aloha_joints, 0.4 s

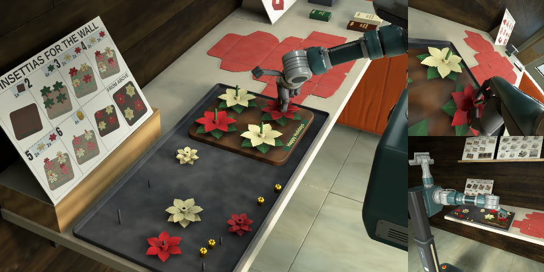R joints 84 82 -107 101 44 -69 99, 472 -502 51, -1 -1 -100, 46 -89 0, 10, tips 17 29 106, 18 63 108, 7 45 64, -10 42 57, -22 41 52. Torso joints 732. Base. Camera 32 806 955, 38 -71 -60, -88 -47 -1
[1.471, 1.425, -1.868, 1.771, 0.771, -1.211, 1.723, 0.10, 0.017, 0.029, 0.106, 0.018, 0.063, 0.108, 0.007, 0.045, 0.064, -0.010, 0.042, 0.057, -0.022, 0.041, 0.052, 0.732, 0.000, 0.000, 0.000]

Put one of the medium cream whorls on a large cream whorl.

[1.499, 1.447, -1.836, 1.799, 0.794, -1.255, 1.682, 0.16, 0.017, 0.025, 0.107, 0.017, 0.068, 0.108, 0.007, 0.044, 0.073, -0.010, 0.040, 0.064, -0.021, 0.038, 0.056, 0.733, 0.000, 0.000, 0.000]
